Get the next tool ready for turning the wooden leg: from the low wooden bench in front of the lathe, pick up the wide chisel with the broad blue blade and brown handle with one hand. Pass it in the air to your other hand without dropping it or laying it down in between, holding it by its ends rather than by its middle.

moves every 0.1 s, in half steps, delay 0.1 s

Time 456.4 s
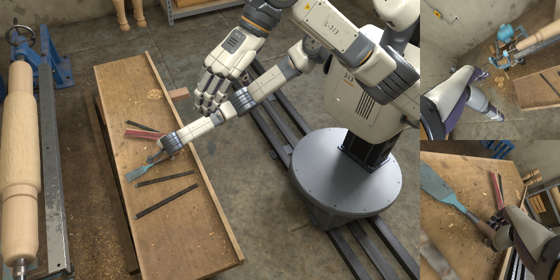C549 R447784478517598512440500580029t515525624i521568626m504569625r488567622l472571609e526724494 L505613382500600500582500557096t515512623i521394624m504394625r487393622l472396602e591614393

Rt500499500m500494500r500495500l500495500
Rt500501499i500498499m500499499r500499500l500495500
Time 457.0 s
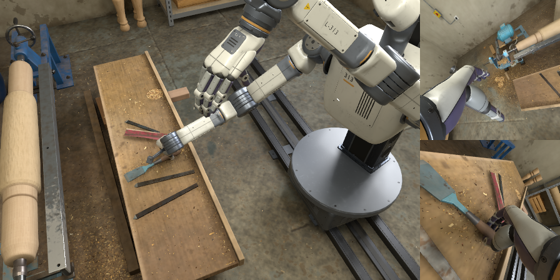C549 R447784478517598512440500580023t515528624i521566625m504565625r487563622l472563609e526724494 L505613382500600500582500557096t515512623i521394624m504394625r487393622l472396602e591614393

Ri500480493m501490496l500499500
R500498500t503535485
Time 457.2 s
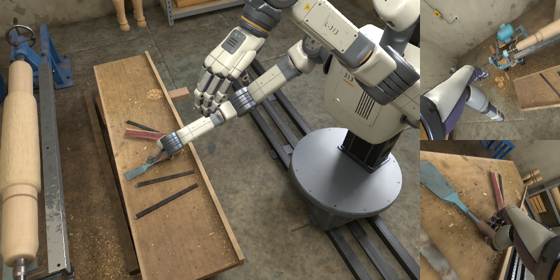C549 R447784478517598513439500580022t516529624i520566625m503565625r487563622l472563609e526724494 L505613382500600500582500557096t515512623i521394624m504394625r487393622l472396602e591614393

hold
Ri499479493
hold
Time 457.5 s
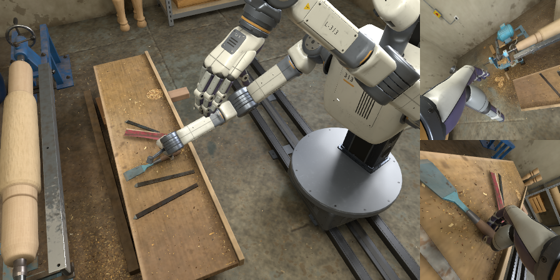C549 R447784478517598513440500580022t517529624i522566625m504565625r488562622l472562609e526724494 L505613382500600500582500557096t515512623i521394624m504394625r487393622l472396602e591614393

hold
R500494500
R500488500
